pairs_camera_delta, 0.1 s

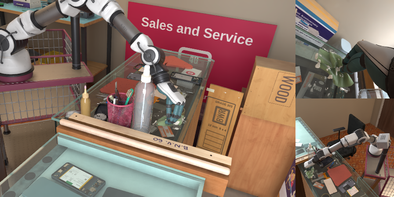R 83 78 974, -18 94 28, 81 30 -50, 0, tips 15 41 126, 22 52 126, 4 49 126, -13 47 121. Camera 1441, 10 -87 -48

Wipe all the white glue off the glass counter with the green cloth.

position x=+15 y=-11 z=-4 rotation rx=-0.1 ry=+0.0 rz=+0.0 thumb thumb_x=+1 thumb_y=+15 thumb_z=-5 index index_x=-1 index_y=-11 index_z=-4 middle middle_x=+1 middle_y=-5 middle_z=-2 ring ring_x=+0 ring_y=+0 ring_z=+0
